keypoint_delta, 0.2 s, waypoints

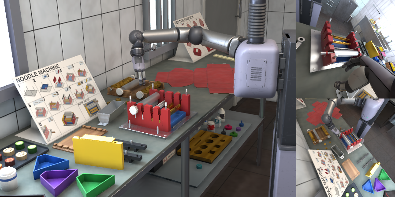R -49 572 1777, -1 98 17, 8 17 -98, 39, tips 12 13 105, 20 65 105, 5 65 106, -8 34 55. Base. Camera 714, -1 35 94, 100 3 0

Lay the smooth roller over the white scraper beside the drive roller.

R480499555536503493491501489t500500500i500501500m501501500r500500500 B500500500
